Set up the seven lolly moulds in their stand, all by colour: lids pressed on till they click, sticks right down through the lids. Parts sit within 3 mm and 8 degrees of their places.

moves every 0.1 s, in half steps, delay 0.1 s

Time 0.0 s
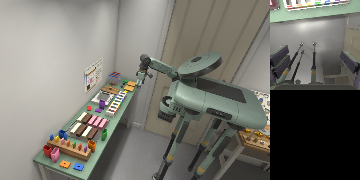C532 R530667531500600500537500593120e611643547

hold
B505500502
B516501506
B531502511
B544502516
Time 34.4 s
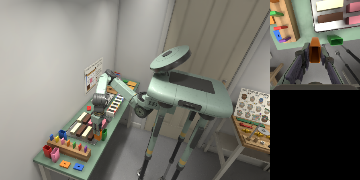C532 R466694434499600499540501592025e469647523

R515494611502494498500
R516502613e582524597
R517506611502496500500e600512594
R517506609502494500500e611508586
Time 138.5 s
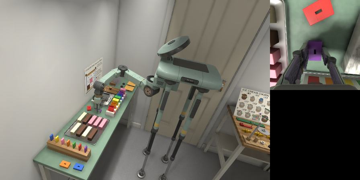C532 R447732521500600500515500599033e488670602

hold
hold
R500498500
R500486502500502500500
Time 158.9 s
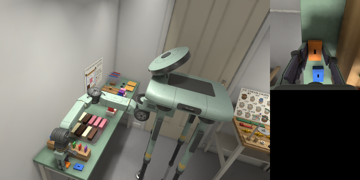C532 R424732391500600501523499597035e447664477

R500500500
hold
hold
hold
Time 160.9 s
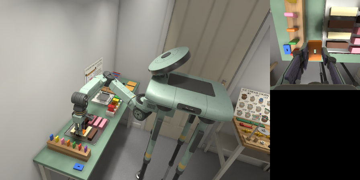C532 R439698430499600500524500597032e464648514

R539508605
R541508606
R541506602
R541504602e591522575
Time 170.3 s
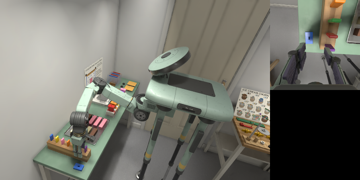C532 R447703392500600502520498598047e452647481

R494568489
R497584496498498500500
R498574500
R500550502
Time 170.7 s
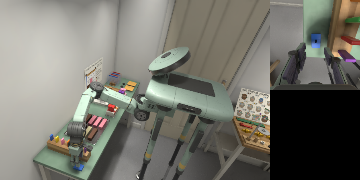C532 R445717387500600500520500598047e449654477

R500522502
hold
hold
R500500500
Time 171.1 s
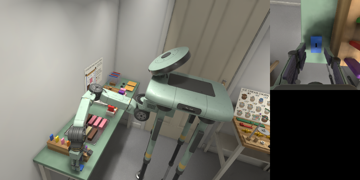C532 R445724387500600500519500598047e448657478

R500502500
R498508500
R496516501
R494528499
R496536499
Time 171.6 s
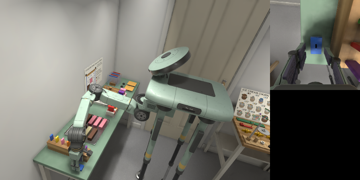C532 R445725388500600500519500598047e448658478

R498534500
R500524500
R500512500
hold
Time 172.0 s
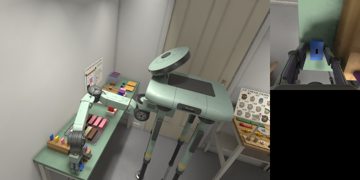C532 R444732387500600500519500598047e447661477

hold
R500500500500500500460
R500500500500500500460
R500500500500500500460
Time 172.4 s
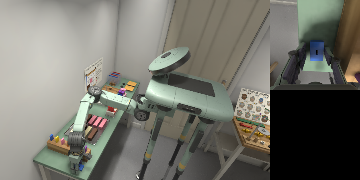C532 R444733387500600500519500598044e447662477

R500500500500500500460
hold
hold
hold
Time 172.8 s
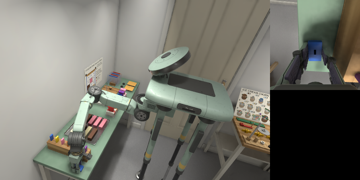C532 R444733387500600500519500598033e447662477

hold
R500490500
R500474500
R500448500
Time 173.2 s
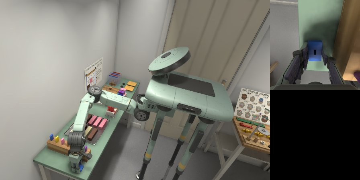C532 R444730387500600500519500598032e448660477

R500420500
R501402504
R502396512
R508408531502502500500
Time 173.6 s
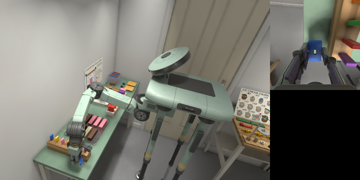C532 R444713388500600499519501598032e449654478

R515426560
R521452586
R524474601
R525492607500502498500
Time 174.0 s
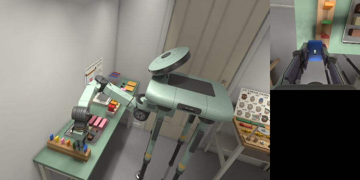C532 R448699402499600500520501598032e454646489

R525500609
R525504607
R527506609
R527506609502502500500
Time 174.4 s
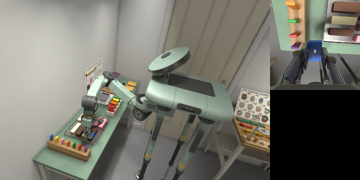C532 R453698425500600499521501598032e463648512

R527506607
R525506609
R525506607502500498500
R525506607e601512579
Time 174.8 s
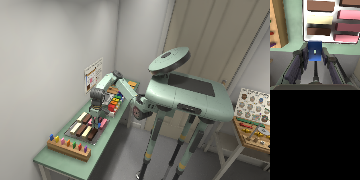C532 R459699449499600499522501598032e478653533

R527504605502502498500e616496571
R527504607e629494562
R525504607e631502552
R525504607502502500500e633502539
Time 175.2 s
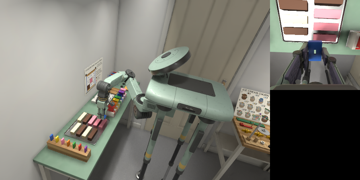C532 R465700472500600499523501597032e503655549

R527504607e631504528
R527504605e631500515
R525504607e625500504
R525504605e615498494
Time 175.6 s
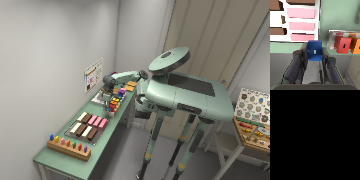C532 R471701495500600500524501597032e532657556

R525504607502502500500e605498487
R525504607e591506486
R525502605e582494479
R525504609e575498478
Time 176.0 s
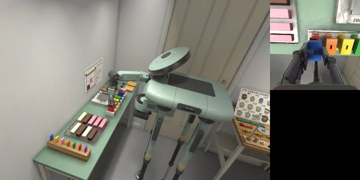C532 R476702518500600500524500597032e555658554

R525502605502502500500e554512484
R523504606e541524491
R523504606e533520492
R525508607
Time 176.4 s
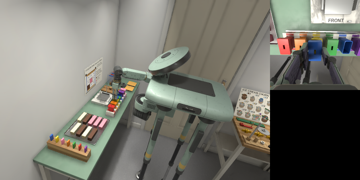C532 R482702541500600500525500597032e569660550

R524510601502502500500
R519514584
R512516559
R505514530
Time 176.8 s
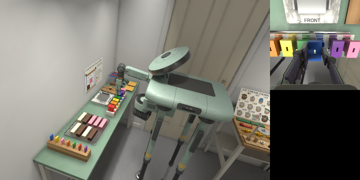C532 R487705562500600500526500597032e574664549

R500506510
hold
hold
hold
R506502497
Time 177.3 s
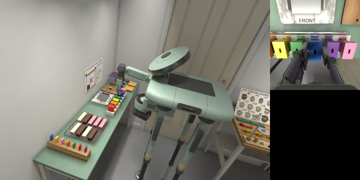C532 R487706564500600500526500597032e574665549

R511504496
R509508496
R504512497
R500516500
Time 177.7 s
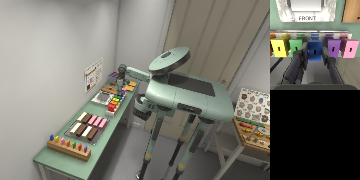C532 R489707563500600500526500597032e576666548

R500518500
R500520500
R500522500
R500522500
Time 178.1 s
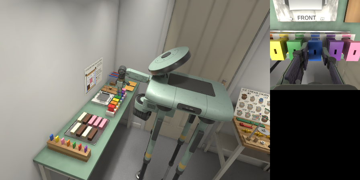C532 R489711563500600501526500597032e576668548

R500526500
R500526500
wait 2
R500514500
R500504500498500498510
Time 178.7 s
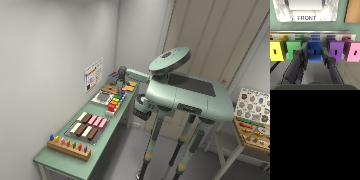C532 R489711563500600501526500597032e576669549

R500502500498500498506
R500500500500500500500
hold
R500496500
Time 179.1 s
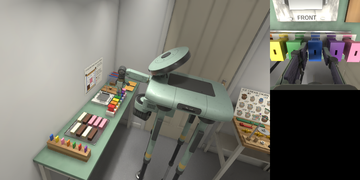C532 R489711563500600500526500597039e576669549

R500486502
R500470500
R497458494500504500500
R495456485502508500483
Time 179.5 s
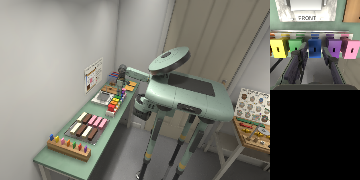C532 R489707563500600500526500596039e576667548

R486464458502516502500
R477476429502524502500
R472486410504530501500e486462499
R471494404504530501500e480460500
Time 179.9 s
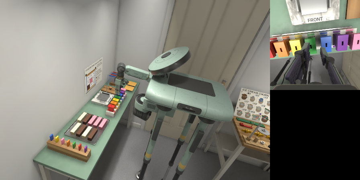C532 R484700549499600503542498591022e573659548

R468498400503528504500e472460501
R468500400501528504500
R470500400500528502500
R470500398502528502500
